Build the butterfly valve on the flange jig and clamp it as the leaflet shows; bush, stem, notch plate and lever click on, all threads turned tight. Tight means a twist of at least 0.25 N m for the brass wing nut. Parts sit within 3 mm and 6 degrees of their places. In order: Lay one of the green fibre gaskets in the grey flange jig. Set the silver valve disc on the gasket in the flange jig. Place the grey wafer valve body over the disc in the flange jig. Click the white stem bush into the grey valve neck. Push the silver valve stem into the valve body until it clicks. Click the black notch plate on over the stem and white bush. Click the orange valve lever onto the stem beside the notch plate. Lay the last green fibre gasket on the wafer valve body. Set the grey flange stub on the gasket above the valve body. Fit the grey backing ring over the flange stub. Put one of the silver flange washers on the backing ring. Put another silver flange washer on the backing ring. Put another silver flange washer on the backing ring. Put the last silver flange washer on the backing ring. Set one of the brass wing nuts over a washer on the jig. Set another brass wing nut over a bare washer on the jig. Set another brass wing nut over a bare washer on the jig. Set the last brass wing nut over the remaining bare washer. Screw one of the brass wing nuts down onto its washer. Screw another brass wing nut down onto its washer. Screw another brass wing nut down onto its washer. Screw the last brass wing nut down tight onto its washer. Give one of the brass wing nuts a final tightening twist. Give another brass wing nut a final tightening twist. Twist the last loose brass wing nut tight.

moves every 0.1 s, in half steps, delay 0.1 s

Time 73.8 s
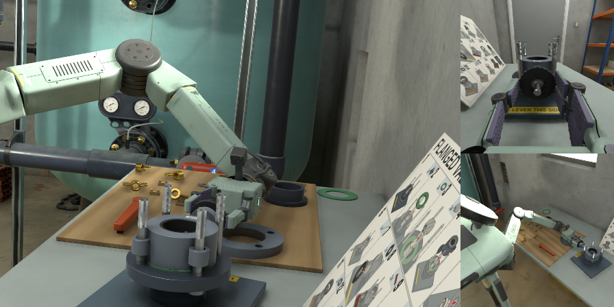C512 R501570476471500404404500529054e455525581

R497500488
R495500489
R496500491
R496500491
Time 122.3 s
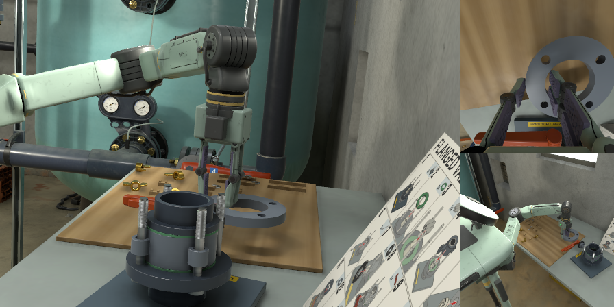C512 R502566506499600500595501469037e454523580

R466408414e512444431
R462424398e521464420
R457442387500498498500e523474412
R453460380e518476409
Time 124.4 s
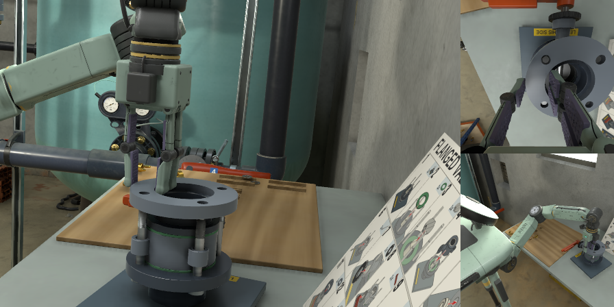C512 R479550449500600500595500470037e463510536

hold
hold
R500498500500500500510
R500498500500500500508
hold
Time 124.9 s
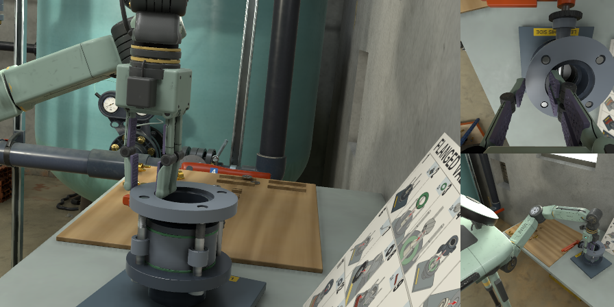C512 R479550449500600500595500470038e463510536

hold
hold
hold
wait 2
R501486506
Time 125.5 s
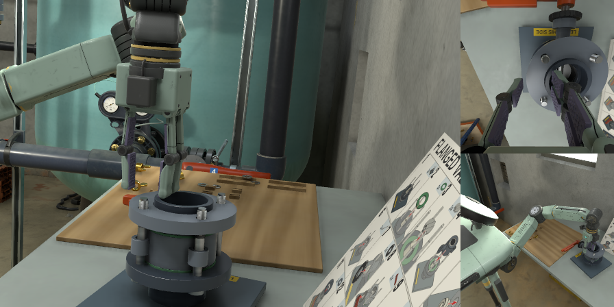C512 R479550449500600500595500470045e463510536

R504474516500496500490e491482513
R509476545500486500500e489482538
R517490574500478500500e490492566
R525498601500470500500e486496590
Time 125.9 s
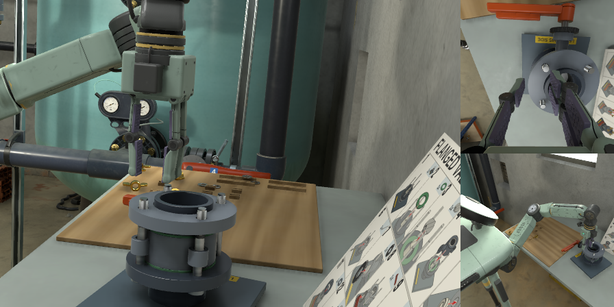C512 R481546456501600500597499477036e462508540

R530498618500464502500e478496602
R530498628500460502500e469498607
R530498627500462500500e465502600
R531498630502460500500e458504597
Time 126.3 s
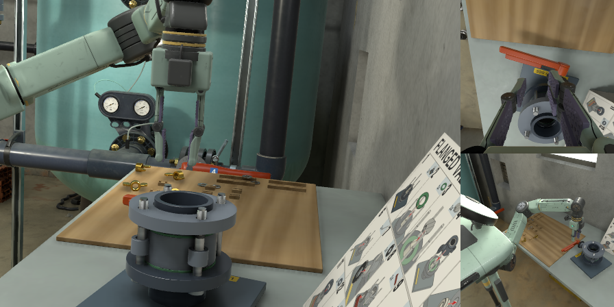C512 R487546481500600499600500503035e457507560

R531498630500460502500e457504589
R529504625500462502500e454504580
R531508624502462501500e451506574
R531512624502462500500e453510566
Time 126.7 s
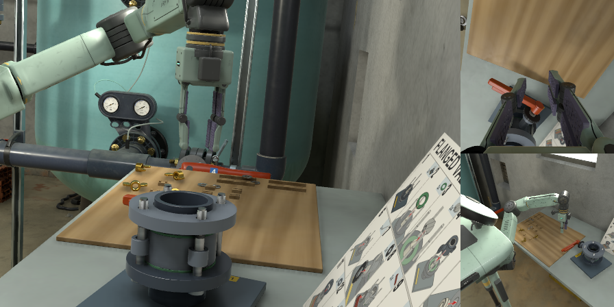C512 R493546509500600499595500531035e448508581

R530514627502464500500e454512561
R530518627500462502500e455514557
R531522622500462500500e458514548
R531526624502462500500e459518543
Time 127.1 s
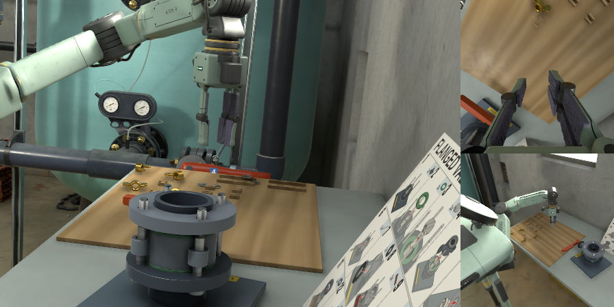C512 R500549535500600499582501557035e438511594

R529530625502464500500e464518538
R529534625502462500500e467518533
R528536621502464500500e474520527
R528538619500464500500e479522524
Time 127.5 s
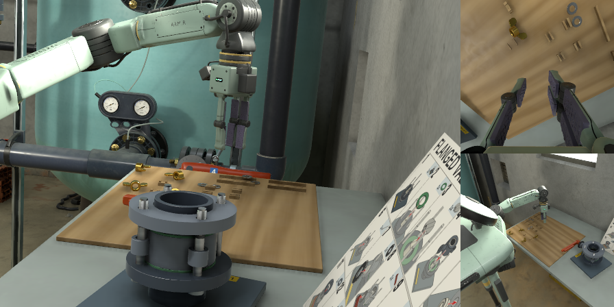C512 R506556562500600500563500577035e430515603

R530542618500464500500e483524521
R530544620502462500500e491524515
R530546620502464500500e499526511
R529544623502464500500e503522505
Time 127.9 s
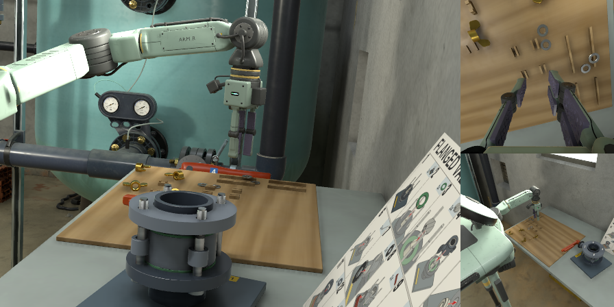C512 R513566591499600499537501593035e426522608

R527544617502464500500e513526501
R525538601502468500500e516524496
R522532581501476498500e515516494
R515528552501484498500e514516497
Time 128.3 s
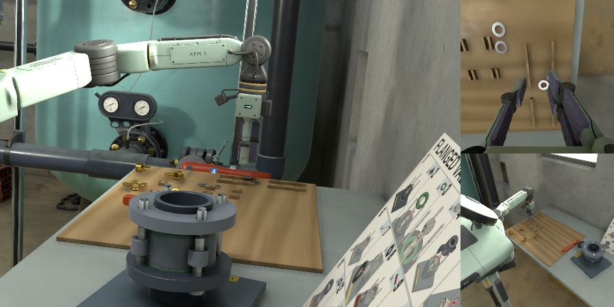C512 R518574612499600499517501599035e429526608

R508526525502492500500e506514499
R506516507
hold
hold
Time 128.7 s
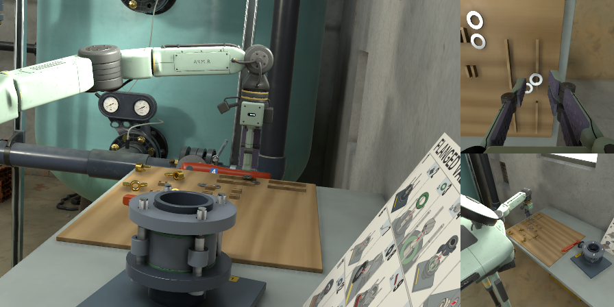C512 R520578617499600500511500599035e431529607

hold
hold
hold
R496516499
R493532498
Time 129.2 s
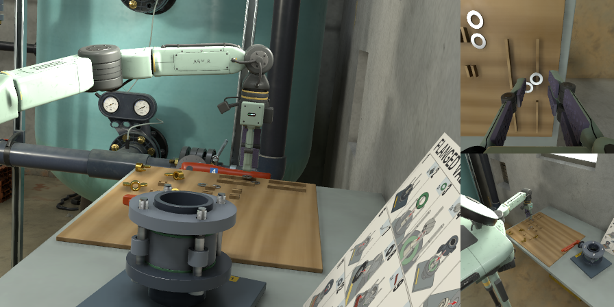C512 R520578617500600500511500599035e431529607

R493536498
R498526499
R500514500
R500506500
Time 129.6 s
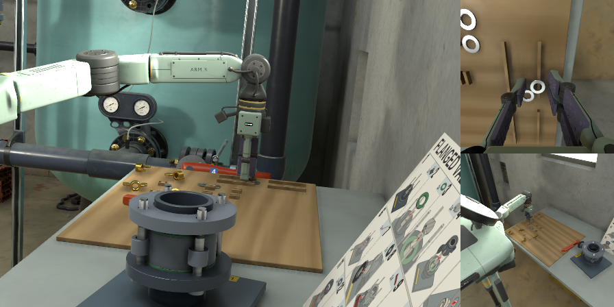C512 R519584616500600500511500599035e429532609

hold
R500500500500500500484
hold
hold
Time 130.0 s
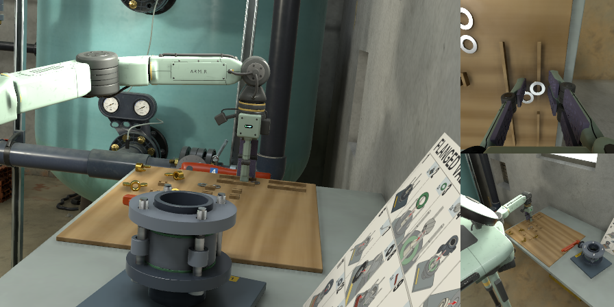C512 R519585617500600500511500599034e429532609

hold
hold
hold
R500500500500500500496
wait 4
R500478498
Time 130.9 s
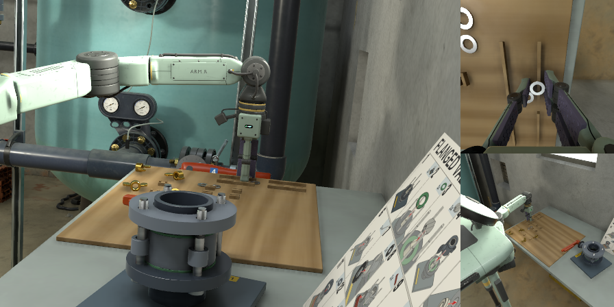C512 R519585616500600500511500599022e429532609

R498460492500504498500
R496456468500518498500
R494462442498532499500e490476501
R492460409497548497500e486474501
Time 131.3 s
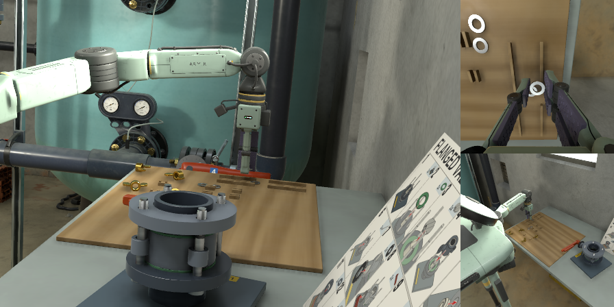C512 R518579614501600500516500599022e428530609

R488456387497560495500e490478501
R486456380497566495500e497482497
R487454375497568495500
R487452373497568495500
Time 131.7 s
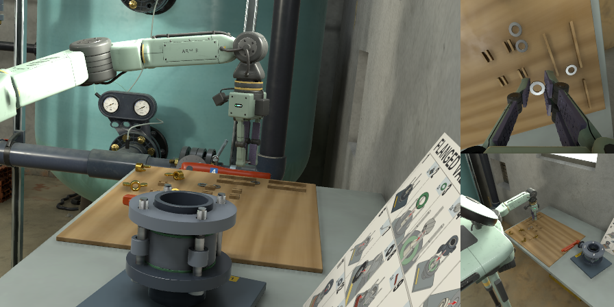C512 R516570592504600498554500584022e426525609

R487454375499566494500e519490485
R487458375498566492500e522482480
R487458373498566492500e527486477
R487460373498566492500e534490471
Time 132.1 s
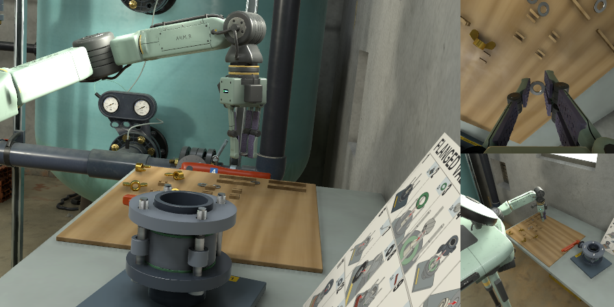C512 R513560565507600494588497548022e430521606

R487464373499568490500e539494467
R486468371501570489500e544492460
R488470371501570489500e546492455
R488474369501568487500e551494448
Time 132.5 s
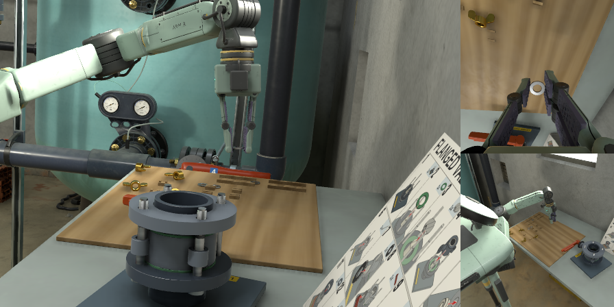C512 R510552538510599491599490500022e438519599

R486478371501566487500e548496447
R486482371503568487500e548492438
R487484367505570486500e549494432
R487488367504568484500e549498426
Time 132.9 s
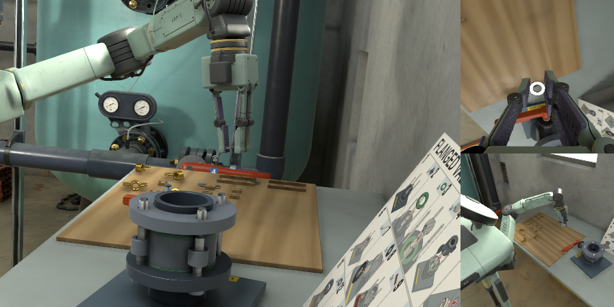C512 R507547510513598487585482451022e448518586

R486492370504568484500e546500422
R486496370504570484500e543500417
R486498371506568484500e538498412
R487500367506568482500e532496407
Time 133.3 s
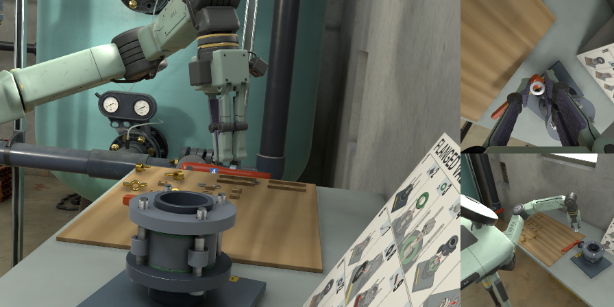C512 R504545479516597483542478412022e460517564

R487500365505568480500
R485500368507568480500
R487500373508566482500e516500399
R490502393506556484500e507496414
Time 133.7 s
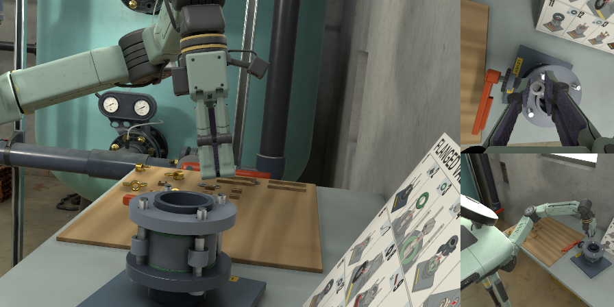C512 R501545453519596480497480402022e465517547

R491502416504544484500e502498434
R495510446503528489500
R499516473500514494500
R502512491
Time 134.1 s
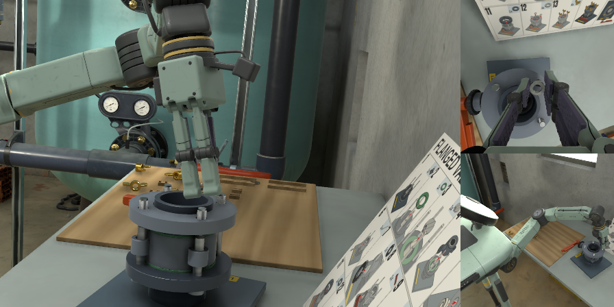C512 R498546435522595478463487408022e466516532

hold
hold
hold
R500508502
R500514500
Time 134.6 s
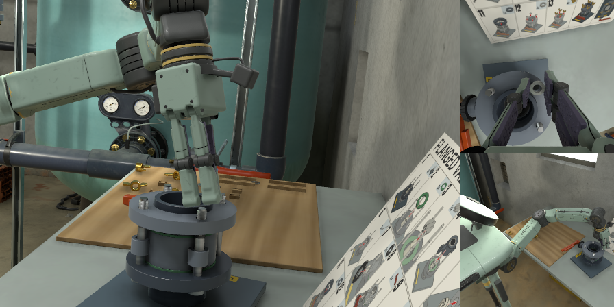C512 R499548433522595477461487409022e466518532

R500516500
R500514500
hold
R500504500
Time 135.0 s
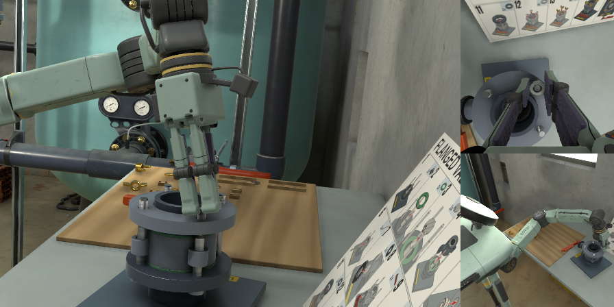C512 R499551433522595477461487409022e467519532

hold
hold
hold
R500500500502500500510
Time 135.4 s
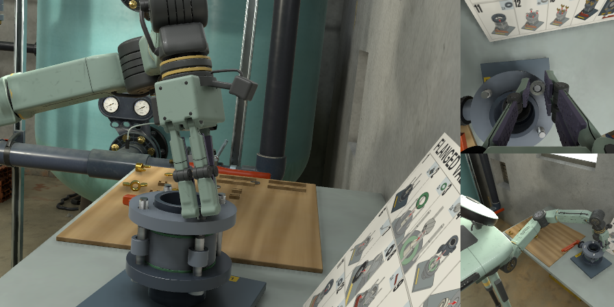C512 R499551433522595477461487409022e467520532

R500500500502500500508
hold
hold
hold
